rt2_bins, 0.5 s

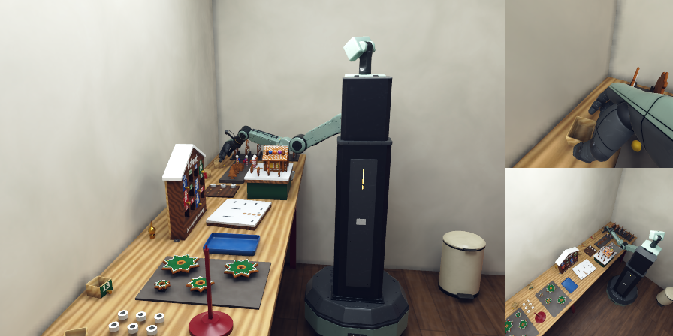R 300 847 911, -17 55 -82, 95 30 0, 47, tips 19 11 149, 20 101 150, 8 52 90, -13 48 80. Base. Camera -2311 158 1611, 94 18 -28, 18 -98 -2

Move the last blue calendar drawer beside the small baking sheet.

0 128 128 109 128 128 128 151 128 128 128 128 128 128 128 128 128 128 128 128 128 128 128
